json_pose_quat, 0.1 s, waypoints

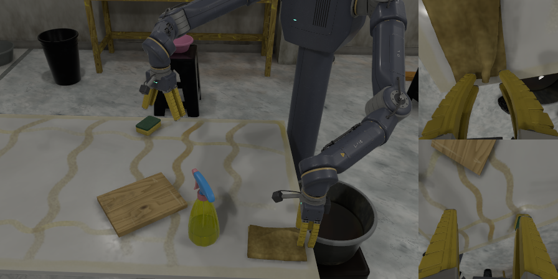R 710 -205 203, 0 0 -100, 10 -100 0, 110. L 731 375 23, 0 0 -100, -85 -53 0, 45. Camera 1504 650 902, -63 -52 -57, -64 77 0
{"right": {"position": [0.710, -0.205, 0.203], "rotation": [0.000, 0.999, 0.048, 0.000], "gripper": 0.110}, "left": {"position": [0.731, 0.375, 0.023], "rotation": [0.001, 0.875, -0.484, 0.002], "gripper": 0.045}}

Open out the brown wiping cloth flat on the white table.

{"left": {"position": [0.734, 0.378, 0.017], "rotation": [-0.002, 0.875, -0.484, 0.001], "gripper": 0.005}}
